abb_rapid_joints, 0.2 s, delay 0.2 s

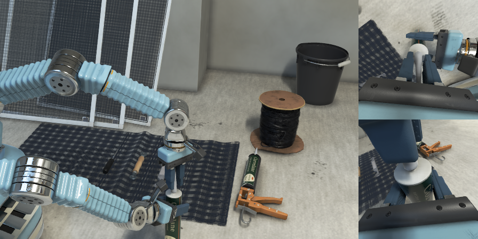R joints -3 87 18 66 100 24 17, 674 193 164, 44 83 -35, 88 -47 0, 53. L joints -24 67 -47 60 26 64 130, 667 178 254, 0 0 -100, -63 -78 0, 23. Torso joints 10. Camera 892 -1089 1119, -15 88 -45, 98 18 3
T_ROB_R: MoveAbsJ [-3.5,86.6,18.1,65.8,100.3,24.4,17.0], vmax, fine, tool0;
T_ROB_R: g_MoveTo 53.2;
T_ROB_L: MoveAbsJ [-24.0,67.3,-47.3,60.5,25.6,63.9,130.2], vmax, fine, tool0;
T_ROB_L: g_MoveTo 23.3;
Set_torso [9.7];

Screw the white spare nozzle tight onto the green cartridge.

T_ROB_R: MoveAbsJ [-3.5,86.6,18.1,65.8,100.4,24.3,16.9], vmax, fine, tool0;
T_ROB_R: g_MoveTo 49.2;
T_ROB_L: MoveAbsJ [-26.5,70.2,-54.6,60.6,33.1,65.5,167.1], vmax, fine, tool0;
